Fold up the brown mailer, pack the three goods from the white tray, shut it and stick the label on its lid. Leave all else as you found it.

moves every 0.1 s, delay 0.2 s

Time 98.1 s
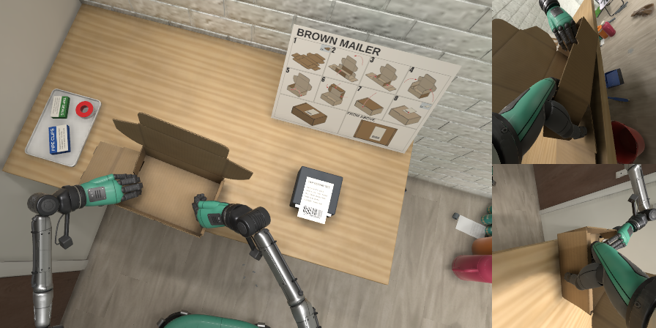C575 R477745286493584553404509472008t520535625i520561624m504557623r488562621l472562609e538703195 L415743295511594532402515490071t512499624i521413625m504413625r488412622l477411609e384717200

Rt489522491i501495499 L486502494t502478499
L485499492t502487499i500511500m500505500r500510500l497506500
R502504498503493504500 L484495490t501495499i500510499m500507500r500514500l497513500
L485493491t500500499m500507500r500514499l497513499
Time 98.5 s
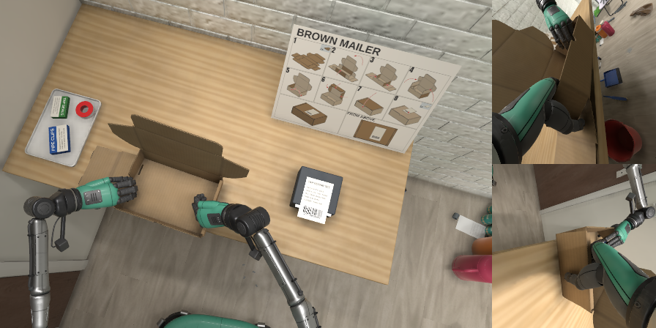C575 R477745286492584553404509472008t519536625i521562624m504557623r488562621l472562609e538703195 L410744293511594532402515490045t515478624i521418626m504418625r488413622l475412609e381718197

L489495494t499502500r500509499l498508499
Rt492517492i500492497 L496498498i500503500m500504500r500506500l499505500
Lt499507501i500496501m500497500r500494500l499493500
Rt496514494i500491497m500497499 Lt500512501i500490501m500491500r500489500l498486500
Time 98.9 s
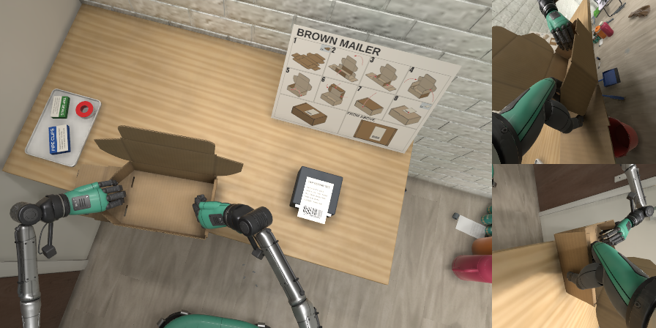C575 R477746285488584554405507468005t514541623i521564625m504558624r488562621l472562609e538704195 L405743290511594531402515490036t515477623i521427625m504425625r488429621l473427609e378718195

Lt500515500i500486500m500487500r500483500l499480498
Lt500511500r500489500l499483497
L500499499l501493499
L499498499l501503501
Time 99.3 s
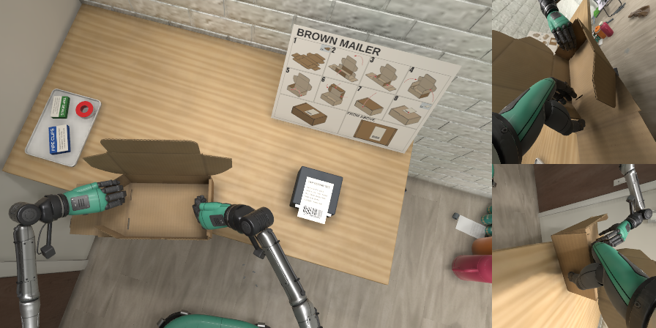C575 R477746285487583554406506467005t514541623i521563625m504558624r488562621l472562609e538704194 L405742290511594531402515490060t515490624i521415625m504415625r488415622l472410608e378718195

Rt498515494 Ll501506502
Ll499503501
hold
Ll499501501
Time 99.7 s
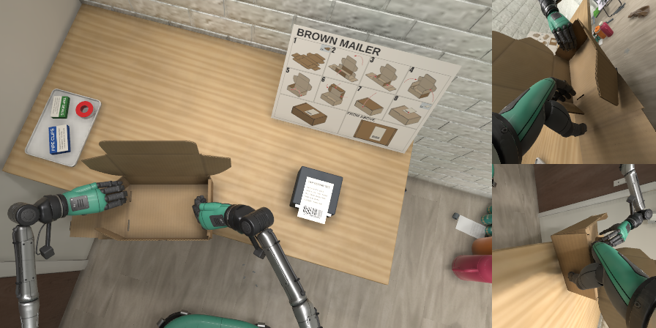C575 R477746285486583554406506467005t514541623i522563625m504558624r488562621l472562609e538704194 L405742289511594531402515490066t515494624i521413625m504413625r488413622l473409608e378718195

hold
Rt499514494i499491497 Ll500503501
hold
Ll500503501
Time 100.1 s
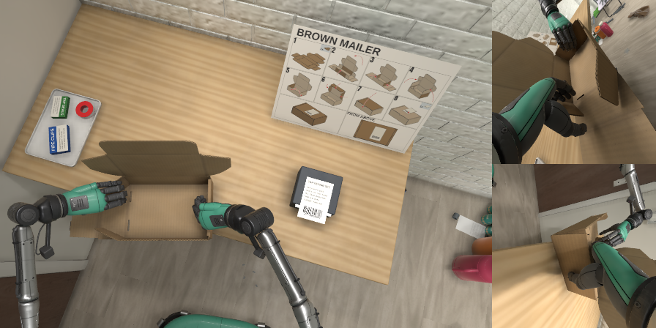C575 R477746285486583554406506467005t514541623i522563625m504558624r488562621l472562609e538705194 L405742289511594531402515490066t515494624i521413625m504413625r488413622l472409609e378718195

hold
Rt500514494i500490497m500496498 Lt500497500i500503500m500502500r500502500
L502501500501499500500t500494500i500506500m500505500r500505500l500499500
L505502499501498500500
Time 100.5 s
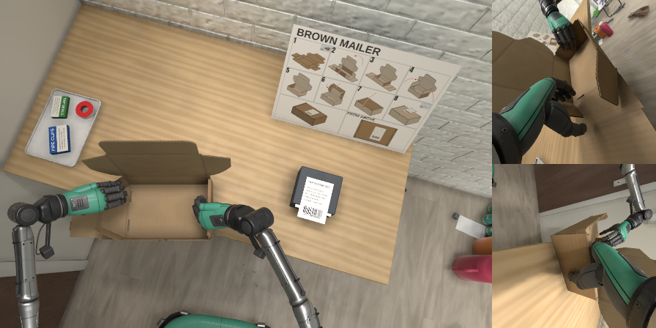C575 R477746285486583554406506467005t514541623i521563624m504558624r488562621l472562609e538705194 L405742290511594531402515490066t515494624i521413625m504413625r488413622l473411609e378718195

L506502499501497500500t500495500i500505500m500505500r500505500
L506501499t500495500i500505500m500505500r500505500
Rt501514495 L505501500501498500500i500505500m500505500r500505500
L506502500501498500500t500496500i500505500m500505500r500505500
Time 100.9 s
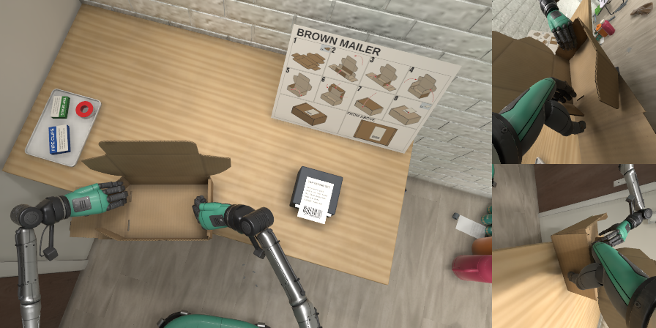C575 R477746285486583554406506467005t515541623i521563624m504558623r488562621l472562609e538705194 L406742289510594533402515487053t515488624i521420625m504419625r488419622l473411609e378720193

L506502499500498500500t500496500i500505500m500505500r500505500
L506501499500498500500i500505500m500505500r500505500
L506501500t500496500i500504500m500505500r500505500
L507501500i500504500m500505500r500505500
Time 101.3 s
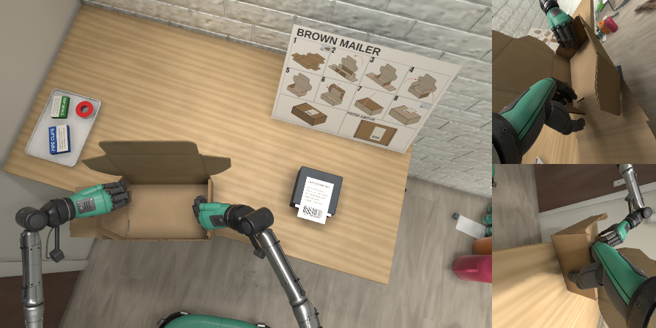C575 R477746285486583554406506467005t515541624i521563624m504558623r488562621l472562609e538705194 L409743289509594534402515484042t515483624i521426625m504426625r488425622l473411609e378722192

L507501499t500496500i500504500m500505500r500505500
Rt502515494 L507501499t500496500i500504500m500505500r500505500
L506501499i500504500m500505500r500505500
L506501499t500496500i500504500m500505500r500505500
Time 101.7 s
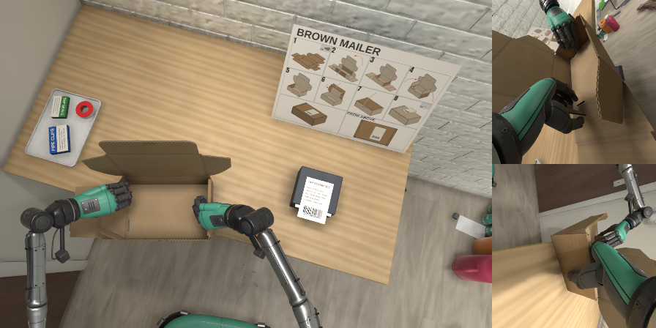C575 R477746285486583555406506467005t515541624i521563624m504558623r488562621l472562609e538705194 L411744289509594534403515484032t515479624i521431625m504432625r488431622l473411609e379722192

L506501499t500496500i500504500m500505500r500505500
L506500500t500496500i500504500m500505500r500505500
L504500500t500496500i500504500m500505500r500505500
Lt500496500i500504500m500505500r500505500
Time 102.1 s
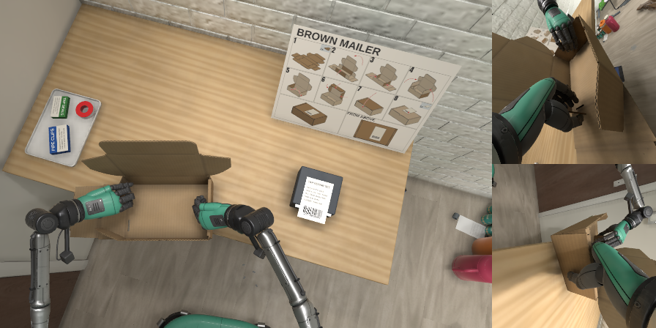C575 R477746285486583555406507467005t515541624i521563624m504558623r488562621l472562609e538705194 L414744288509594534402515484022t515474624i521436625m504438625r488438622l473411609e380723191

L501500500t500496500i500505500m500505500r500505500
Lt500501500i500505500m500505500r500500499
Rt503514494 Li500505500m500505500r500500499
L501500501500501500500i500505500
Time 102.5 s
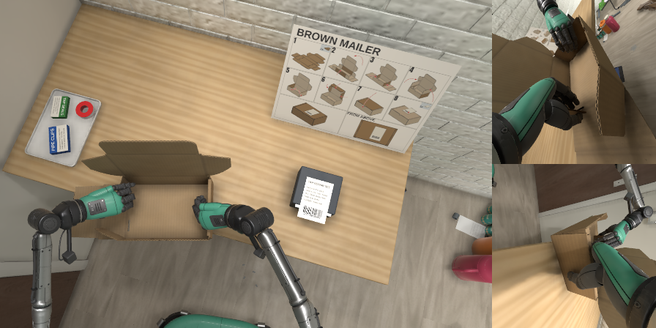C575 R477746285486583555406507467005t515541624i521563624m504558623r488562621l472562609e538705194 L415744288509594534402515484013t515471625i521442625m504445625r488442622l473411609e380723191

R502502501500502500500 L503500503i500505500
R501502500500503500500 L505500505501502500500t500495499i500502499
R501502500500504500500 L507501507501503501500t501486497i500505498m500503499r500501500
R501502500500504500500 L508501508501503501500t501480494i500507496m500505497r500502499
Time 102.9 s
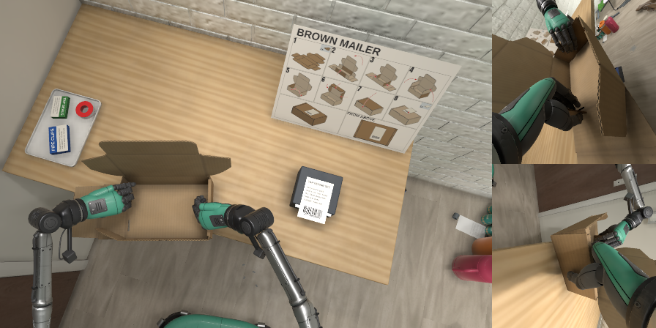C575 R477746285487583555405506468005t516541623i521563624m504558623r488562621l472562609e539705194 L415744289509594534402515485010t515473624i521448626m504449625r488441621l473411609e381723193

R501502500500505500500 L509501509501502500500t501483495i500507497m500506497
R501502500500505500500 L509500510501502500500i499506498m500508496
R501502500500504500500 L510500510501502500500i499506497
R500502500500504500500 L510501509501502500500i499508497m501508496
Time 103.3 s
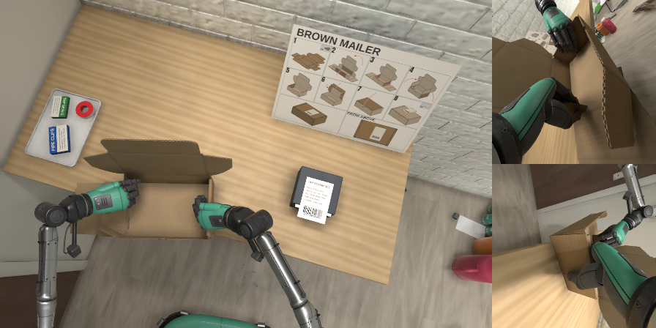C575 R477746285490583555404506474005t516540623i521562624m504558623r488562621l472562609e540706193 L419745293510593535402515489000t516464623i521451624m504449625r488443621l473411609e384721196

R500502500500504500500 L510502509t501487495
R500502500500503499500t504515495 L509501509500501499500t500487495
R500501500500503499500 L508502507501502497500i499509496
L507504506501503495500
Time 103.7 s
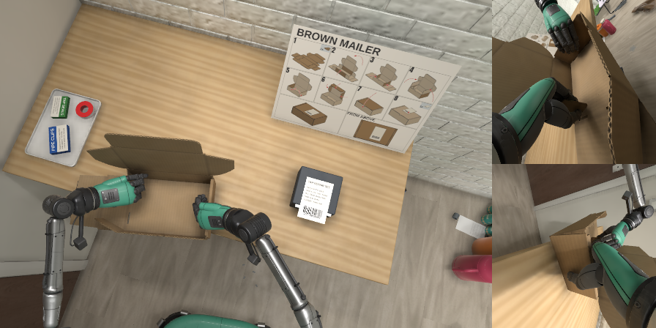C575 R477746285493583556402506479005t516540623i521562624m504558623r488562621l472562609e541706193 L423745297511593535401515492000t517464623i521450625m505451624r488443621l473411609e388718200

R500502501500502500500 L506507504501502494500i500511495m500505498
L505509503501502494500
L504512501
R500502501 L503516501499501499500t499486495m500502498l496498500
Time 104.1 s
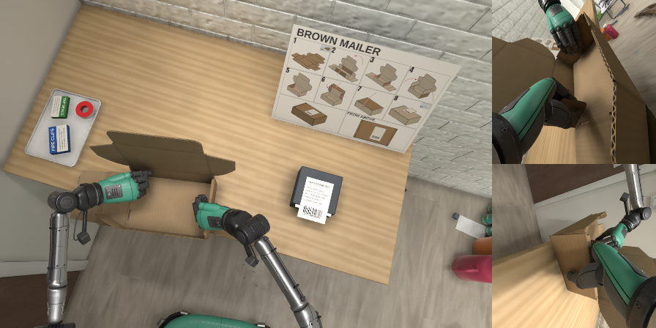C575 R477746285496583556402507482005t516540624i521562624m504558623r488562621l472562609e541706193 L426745299519591537403522495000t517464623i521450625m505453624r488443620l475412609e390718201

L502519501
Rt504516493i499491497 L502522501t500484495i498508497m500502499l496499500
L502519501
hold
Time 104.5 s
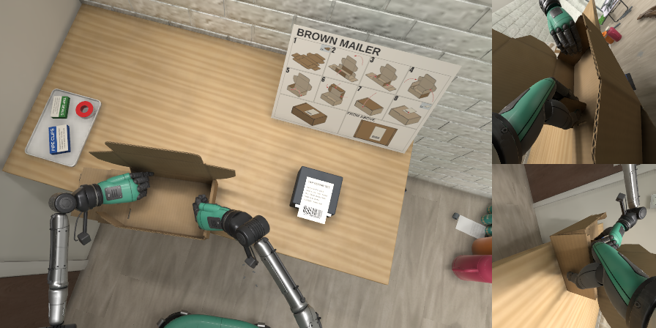C575 R477746285496582556402507482005t516540624i521562624m504557623r488562621l472562609e541706193 L426747299522590539403525497000t515464622i523450625m504452624r488443621l477410609e390718201

hold
R500502502499502504500 L503516502
R501501502499503508500e507505495 L503514502
R501501502499503510500 L503513502
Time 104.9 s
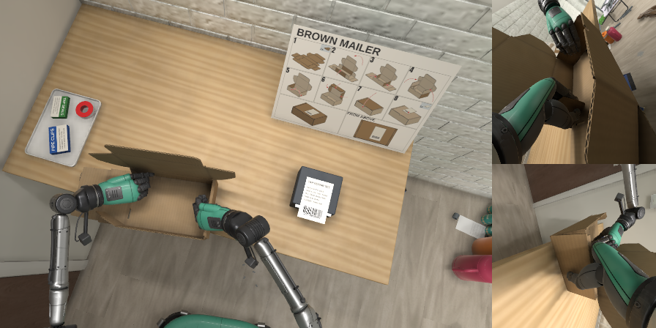C575 R477746285496582556402507483005t516540624i520562624m504557623r488562621l472562609e541707192 L426748299522590539403525497000t514462622i522448626m504452625r488443621l476410609e390718201

R501501502499503510500
R502500501499503510500 L502513502
R502500501499503510500
R502501501499502510500
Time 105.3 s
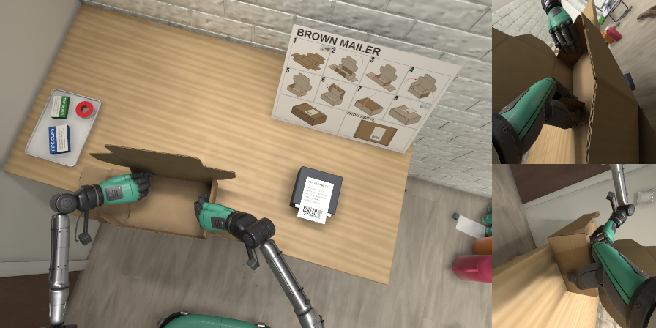C575 R477746285488582556401494488005t516539624i520561624m504558623r488562621l472562609e544710190 L426748299522590538403525497000t514462622i522448626m504452625r488443621l477410609e390718201

R502501501499502509500t506518494i500494499
R502504501499501507500
R503507501499499505500
R503509501
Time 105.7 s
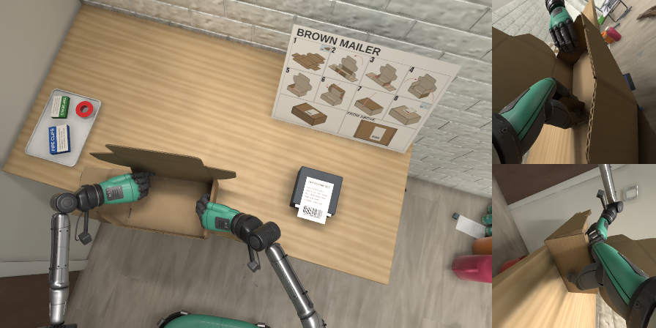C575 R477746285483581557402484493006t515538624i520559624m504558623r488562621l472562609e545713187 L426748299521590538403524497000t514462622i522448626m504451625r488443621l476410609e390718201

R503511501t507520492
hold
hold
hold
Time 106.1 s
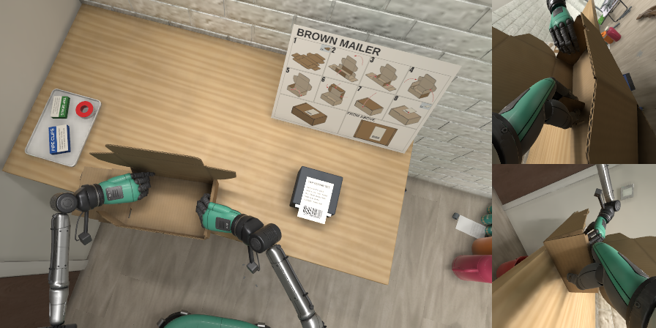C575 R477746285482580557402482495006t515538624i520559624m504558623r488562621l472562609e545713187 L426748299521590538403524497000t514462622i522448626m504451625r488443621l476410609e390718202

R503511501t509530486i500489496m501494498r500498500 Lt501493498i499505498m500502499l498500500
R503512501t511541477i500483493m501491496r500496499l500499500 L502512502t499500500i500501500m500501500l499500500
Rt511541476 Lt500501500i500499500m500499500r500499500l500499500
Rt506541475m500492496r500497499 L502508502t500502500i500499500m500498500r500498500l500498499
Rl500499500 L501502501t501502500i500498500m500497500r500497500l500497499
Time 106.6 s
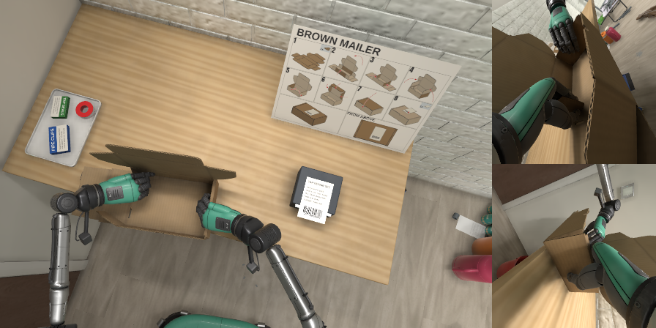C575 R477746285483580557402482495004t515539624i522558623m504557624r488559620l472561609e545713187 L426748299521590537403524497000t513464622i522447626m504451625r488443620l476410609e390718202

L500497500t501503500i500497500m500497500r500496500
L497495499t501512502i500484501m500488500r500491501l499493498
L493494497t502522502i500480499m500481500r499485501l498489495
L487496495t503532501i499480499m500478500r499482501l496484492
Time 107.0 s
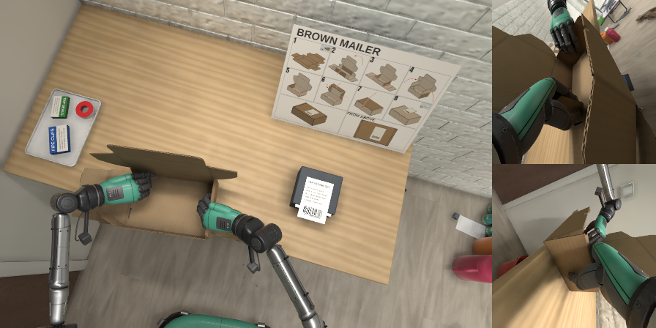C575 R478747285482580557402482495003t514540623i522559624m503558624r488559620l472561609e545713187 L426747298521591537403524497008t513466622i522441626m504445625r489438621l475407608e390718201

L484498493499499500500t503536499i499484499m500480500r499486501l496486492
L483499492t502532497i500484500m500481500r500485500l498494496
L484496493t504528495i500484500m500482500r500482500l500501500
L489487494t503522493i500486500m500482500r500483499
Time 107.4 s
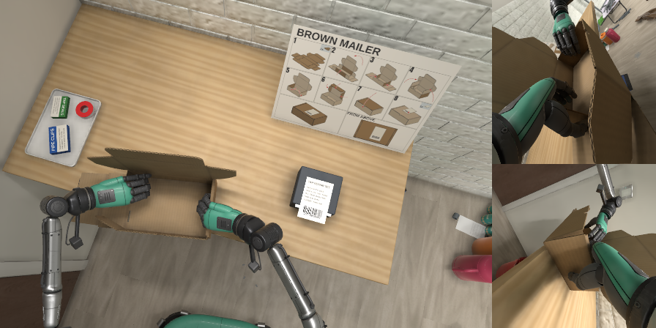C575 R478747285481580556402481494003t514540623i522559624m503559624r488559620l472561609e545713187 L420745295521591537403524496073t516505623i521416625m504418625r488417622l472394601e386720198

L493476494500500499500t500508498i500487500m500482500r500486500
L496467494t497494503i500491500r500491500
L498464494499499500500t497489505i500493499r500493500
L500468495497495501500
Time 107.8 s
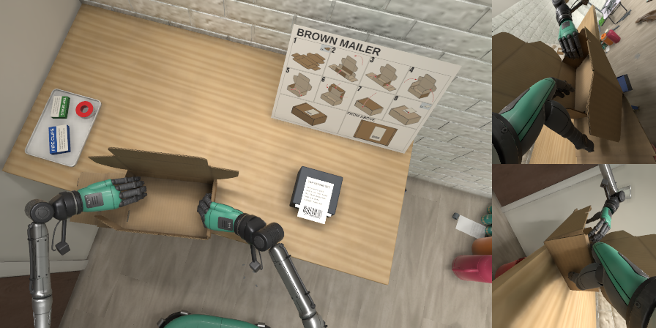C575 R478747285480580556402480493003t514541623i522559624m503559624r488559620l472561609e545714187 L417735291521590537403525496096t517521619i521397625m504395625r488397622l473398604e382719197

L501477494495491502500t500495502
L502487493491486502500t500498501
L502494492489481503500
L503498492488479504500
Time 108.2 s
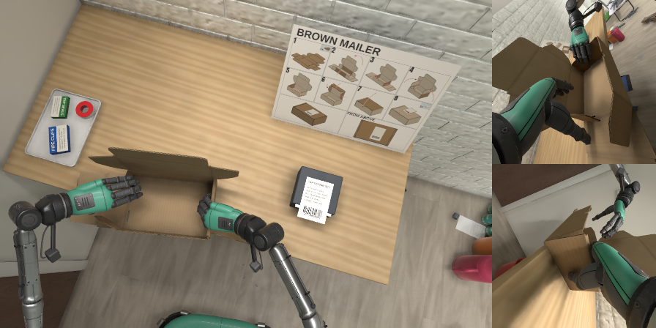C575 R478747285479580556402480493003t514541623i522559624m503559624r488559620l472561609e545714187 L417725288514593532404521482096t515513623i521394624m504394625r488393622l473398604e380718196

R500511500 L504498492488479504500
L505497492487479504500
L505497492487479504500
L506496492488478504500e506499505
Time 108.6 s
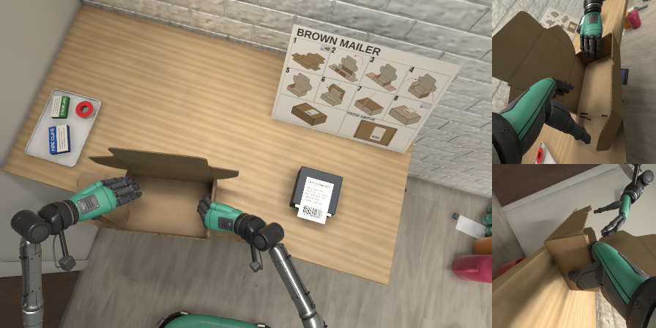C575 R478747285479580556402480493003t514541623i522559624m503559624r488559620l472561609e545714187 L418724283501598518414510451096t515512623i521394624m504394625r488393622l473398604e378719195

Rt508538477r500497499l501498500 L507496492488478504500
L508496492488479504500
L509496492487479504500
L509495493487479504500
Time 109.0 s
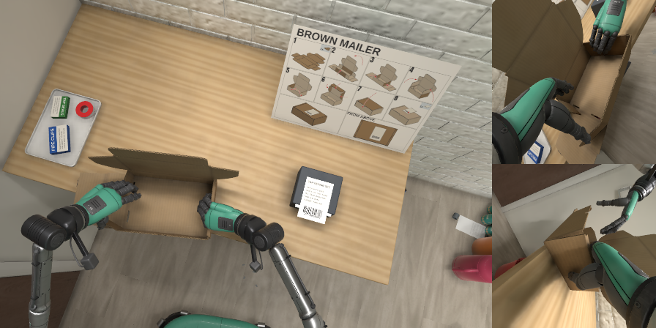C575 R478747285479580556402480493003t514541623i522559624m503559624r488559620l473560609e545714187 L420722278492600499434494426096t515512623i521394624m504394625r488393622l473398604e381718197

L510495494487479504500
L510497495488480504500
L510500495490483504500e509492510
L508510496493489503500e500496503
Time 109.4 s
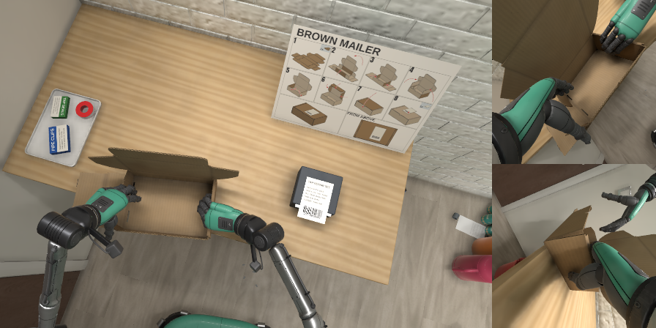C575 R478747285479580556402480493003t514541623i522559624m503559624r488559620l473560609e545714187 L424720274490597478460476412096t515512623i521394624m504394625r488393622l473398604e386715203

L506520498497494501500e497502497
L505527498
L506528499500500500500
L506529500
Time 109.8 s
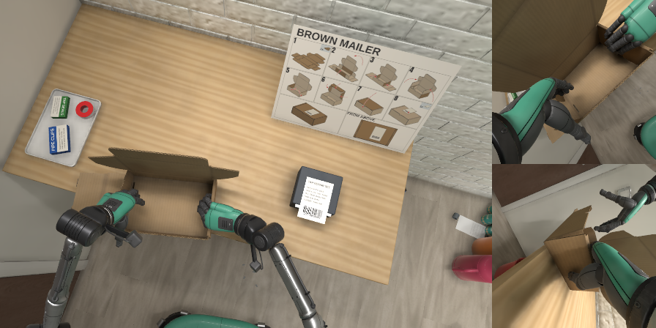C575 R478747285479580556402480493003t514541623i522559624m503559624r488559620l473560609e545713187 L427726272491595471471470409096t515512623i521394624m504394625r488393622l473398604e386715202

L505528502
L503526503
L501523504
L500520504
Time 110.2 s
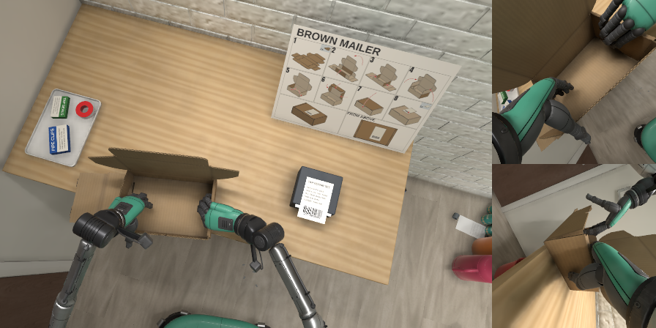C575 R478747285479580556402480493003t514541623i522559624m503559624r488559620l473560609e545714187 L429737272490595471470469410096t515512623i521394624m504394625r488393622l473398604e387720199

L500518504
L501516504
L501515504
L502511503t501495502
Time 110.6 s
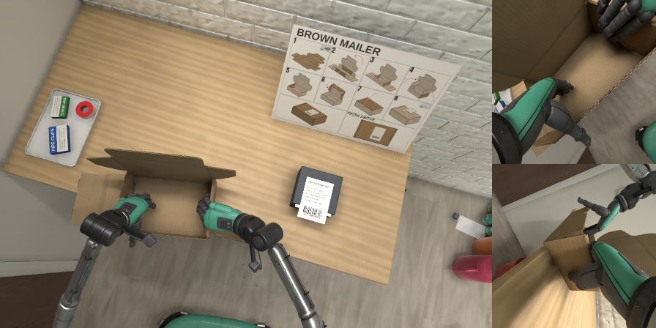C575 R477747285481580556402481494003t514540623i522559624m503558624r488559620l473561609e545713187 L429744273491595471470470409096t514516621i521394624m504394625r488393622l473398604e387721197

Lt502492503
Lt502490503
Lt502490503
Lt501494502i500507501m501502500r500503500l499503502
L501507502t501498501i500509501m501505500r500508500l499505502
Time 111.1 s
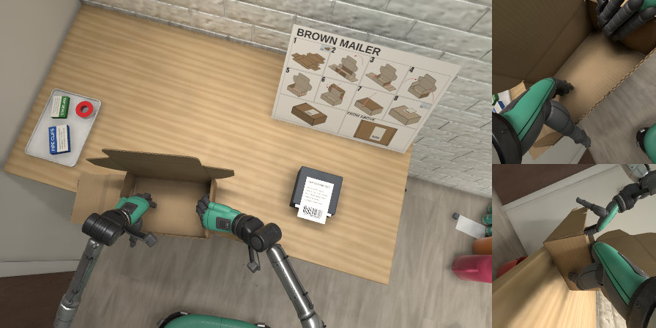C575 R477747285482580556402482494003t514540623i522559624m503559624r487559620l473561609e545713187 L429745274491596472470471409096t515513622i521394624m503395625r488393622l473398604e387722197

L502507503t501499501i500508501r500509500
L502507504m500506500r500504500
L502506504t501488504i500501500m500501500r500504500l500500501
L502506504t501480506i500504501m500501501r500505500l500502502
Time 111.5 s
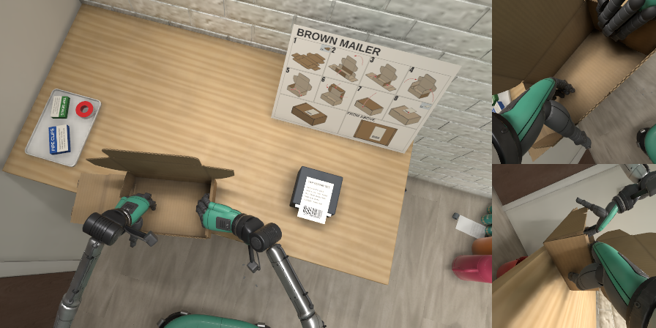C575 R477747285482580556402482494003t514540623i522559624m503559624r487559620l473561609e545713187 L429745274491595472470470409096t514520620i521404626m504400625r488402622l472404606e387721197

L503506505
L503506505t501484504
L502506505t501487503
L502506505t502487503i500501500m500501500
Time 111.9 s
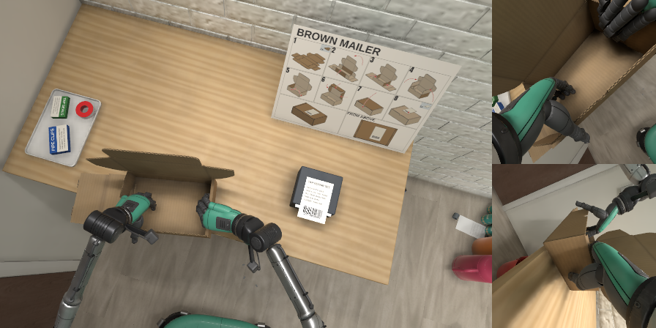C575 R477747285482581556402482494003t514540623i522559624m503558624r487559620l473561609e545713187 L430745275491595471470470409090t514510623i521408626m504402626r488407622l472407608e388721198

Lt502487503i500502500
Lt502486503
Lt501484503i500502500m500501500
L502506504t501484503i500502500m500501500
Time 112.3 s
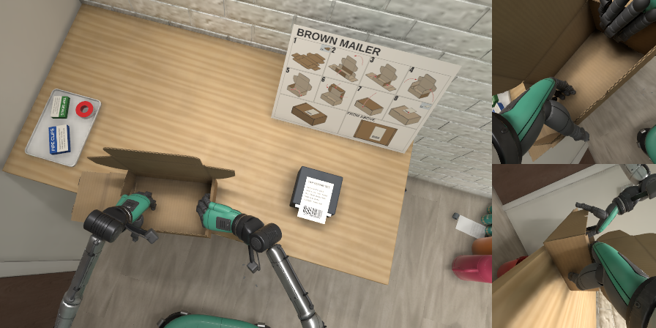C575 R478747285482581557402482495003t514540623i522559624m503558624r488559620l473561609e545713187 L430745275491595472470470409087t514507624i521410626m504403626r488407622l472407608e388721198

Lt502484503i500502500m500501500
Lt502484503i500502500m500501500
Lt502484502i500502500m500502500
Lt501484502i500503500
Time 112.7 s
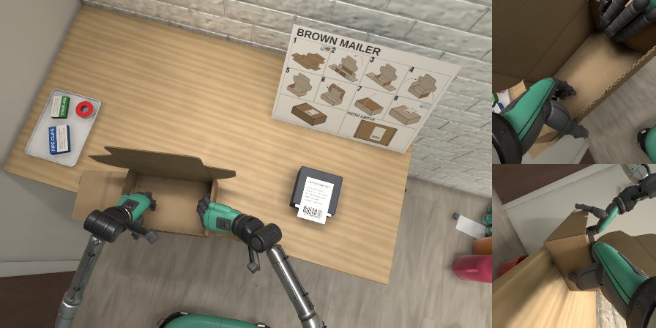C575 R478747285483581557402482495004t514540623i522559624m503558624r488559620l473560609e545713187 L430745275491596472470470409079t514502625i521412626m504404626r488407622l472407608e388721198

R501511500500496503500 Lt501484501
Lt501487501
R501512500501496503500 Lt501506498i500490499m500499499r500497500l500496498
R501512500502495503500t507540476m501492497r500498500l500499500 Lt502510498
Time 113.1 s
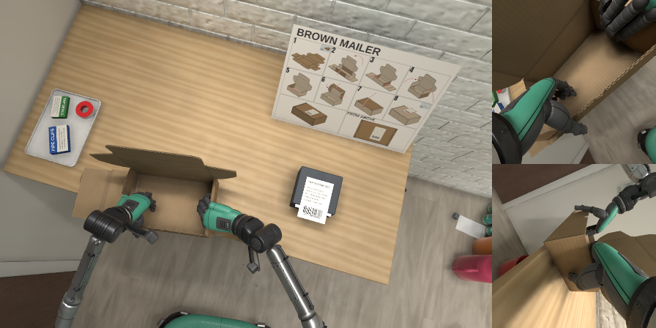C575 R478747285483581557402482496004t514539623i522558624m503558624r488558620l473560609e545713187 L430745275491596472470471409070t514495626i521415626m504405626r488407622l472407608e388721198

Lt502509498m500499500
Li500494499
R500502502500500500500m501492496r501496499l500498499 L500501502500500500500i500493499
Li500492499m500497501
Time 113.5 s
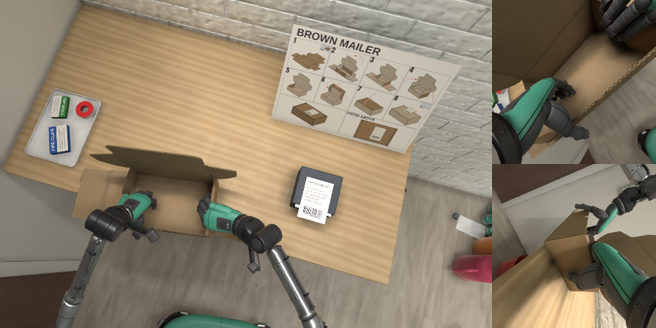C575 R478747285483580558402482495004t514540623i522558624m504558624r487559621l473560609e545713187 L430746276491596472470471409083t516505624i521409626m504406625r488404622l473407608e388721198

R500502502 L500502502t500498500m500497500
Lt499497501m500497500
Lt499497501m500496500
Lt499497501
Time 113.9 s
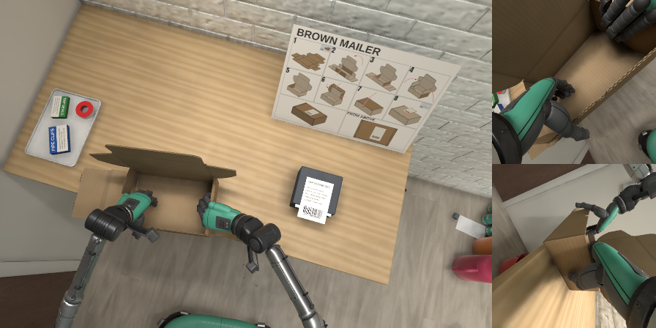C575 R478746285485580557401484497003t514540623i522559624m505558624r488559621l473561609e546713187 L430746276491596473470471409085t516504624i521403625m504405625r488404622l473407608e388721198

hold
R501508500502496504500
R501514499505493507500 Lt500497500
R501515499506493506500 Li500500499
R502516499505494504500 Lm500496500
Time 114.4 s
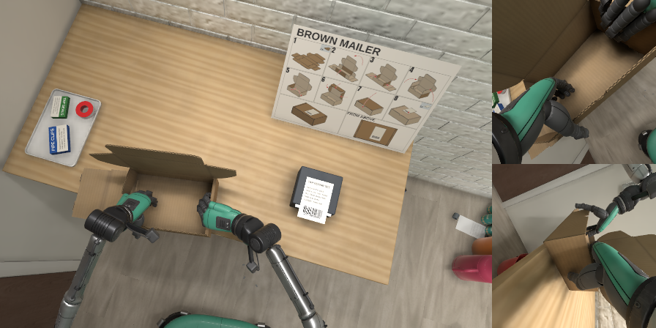C575 R478747285482579559402482495004t515539623i522558624m505558624r488558621l473560609e545714186 L430745276491596473470472409085t515503624i521402625m504405625r488404622l473407608e388721198

R502517498506494503500 Lt498497501
R503517498507494503500 Li500501501
R503517498507494504500 Lt497496501i500502501m500494500
R503518498506494505500
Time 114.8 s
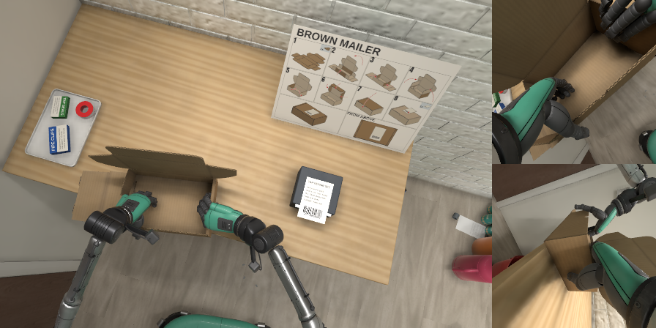C575 R478746286480576562402480492004t516539624i522558623m505557624r488558621l473560609e545715186 L430745276491596474471472409085t516504624i521402624m504406625r488404622l473407608e388721198

R503519497 Lm500494500
Lt497494501
Lm500494500
Lt497494501m500493500
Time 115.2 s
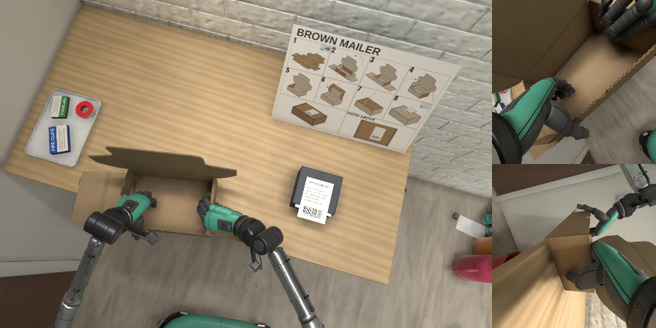C575 R478746286480573565402483489004t519538624i522558623m505557623r488557621l473559608e545715185 L430745276491596474471472409085t516504624i521404625m504405625r488404622l473406608e388721198

R503521496501496507500 L500505504
Lt497494501
Rt502540477i498486494r500497499
Rt500535481i498488495m500495497
R503520496t500532484i499490496m500496498r500498499 Lt497495500
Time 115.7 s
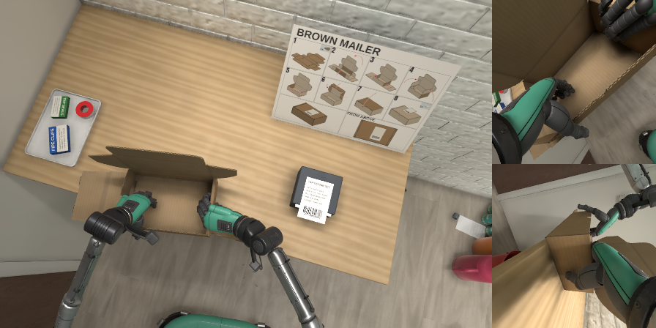C575 R478746286480572566402484489004t520538624i521558623m505557623r488557621l473559608e545715185 L430745275491596474471472409083t515502625i521404625m504404625r488404622l473406607e388721198

R502520496t499530486i500492497
Rt499529487m500497499r500499500
Rt499527488i499493498l500500501 Lt498497500
Lm501494500
Rt499526489i500494498m499498499 Lt498498500
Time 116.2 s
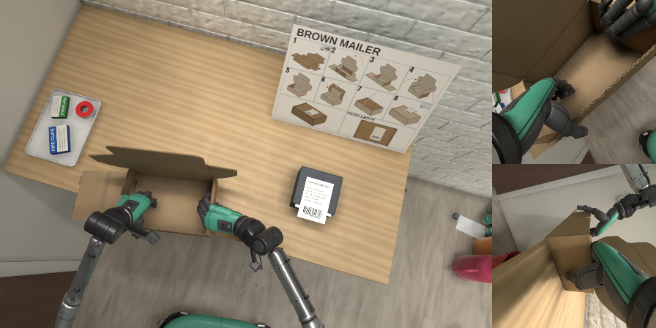C575 R478746286480572566402482489005t520538624i521558623m505557624r488557621l473559609e545715185 L430745276491596474471472409081t514500624i521404625m504404625r488404622l473406607e388721198

Rr500498499
Rm500498499 Lt499499500
Rt499526489 Lt499499501m501493500
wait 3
Rt498521492i500497500m500499500r500499500
Rt498518494i500498500m499500500
Rt497516495i500499500
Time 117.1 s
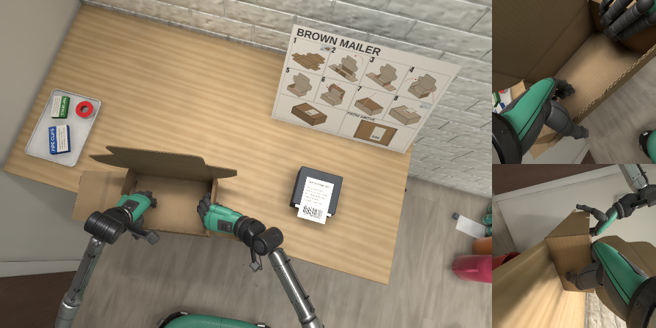C575 R477746286479572566402481490005t520537624i521558623m504557624r488557621l473559609e545716185 L430745276491596474471472409084t515503624i521404625m504404625r488404622l473406607e388721198

Rt497515495i500499500m500501500r500499500
Rt497514496i500499500 Lm500495500
Rt498513496 Lt499496500m499495501
Ri500498500r500500499
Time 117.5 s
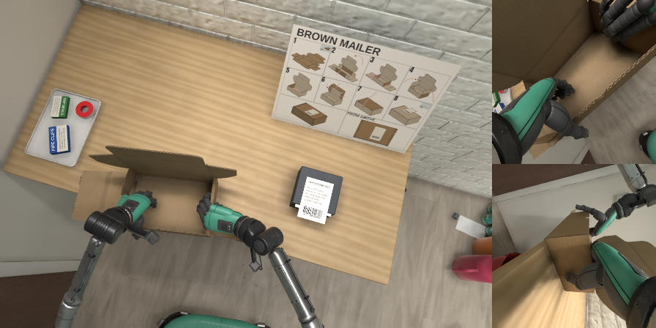C575 R477746286478573565403480490008t519536625i521561624m504558624r488557622l473559609e545716185 L430745276491596474471472409084t515503624i521404625m505403625r488404622l473406607e388721198

Rt498512496 Lt499496500m499496501
hold
Rt498515496i500496499
Rt500523491i500491497m500497499r500499500
Rt501530487i500488496m500495498r500498500 Lt499498501m500495500
